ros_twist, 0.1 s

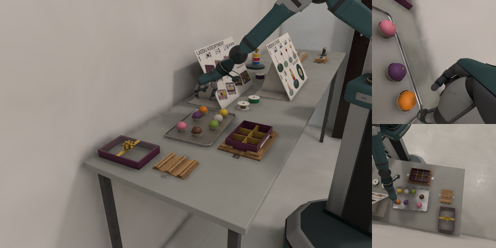R 412 -574 90, -10 -27 -96, 75 -65 10, 27, tips 15 18 124, 15 76 126, 6 43 74. Base. Camera 1255 293 548, -58 -69 -44, -76 65 -3

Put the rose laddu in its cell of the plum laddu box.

twist: {linear: {x: 0.046, y: 0.016, z: -0.002}, angular: {x: 0.09, y: -0.04, z: 0.01}}
gripper: {position: 0.027}
thumb: {thumb_x: 0.000, thumb_y: 0.000, thumb_z: 0.000}
index: {index_x: 0.000, index_y: 0.000, index_z: 0.000}
middle: {middle_x: 0.000, middle_y: 0.000, middle_z: 0.000}
cmd_vel: {linear: {x: 0.000, y: 0.000}, angular: {z: 0.00}}
